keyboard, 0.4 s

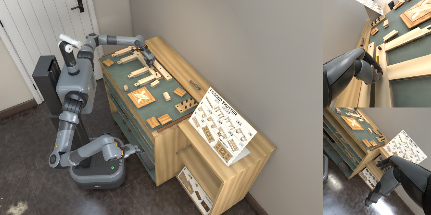R -188 1289 734, 1 100 -1, 67 0 74, 96, tips 17 -13 122, 29 106 123, 6 107 125, -18 107 121. L -100 1407 1658, 4 100 0, -79 3 61, 0, tips 17 -35 123, 24 -55 126, 6 -45 64, -14 -43 56. Base. Camera 2294, 0 76 65, 100 0 0

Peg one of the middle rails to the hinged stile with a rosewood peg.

L> f3 thumb -4 11 4 index 0 -11 5
